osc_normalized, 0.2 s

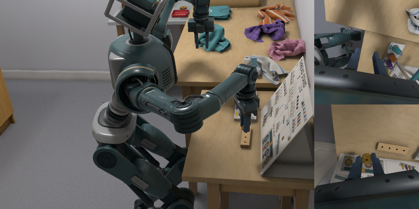R 415 -250 134, 0 -1 -100, -24 97 -1, 25. L 269 239 238, 0 1 -100, 99 -13 0, 32. Base. Camera 290 -1539 1021, -12 85 -52, 99 8 -9

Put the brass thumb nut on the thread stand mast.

[0.047, 0.266, 0.103, -0.005, 0.001, 0.306, 0.73, 0.000, 0.000, 0.000, 0.000, 0.000, 0.000, 0.41, 0.000, 0.000, 0.000]
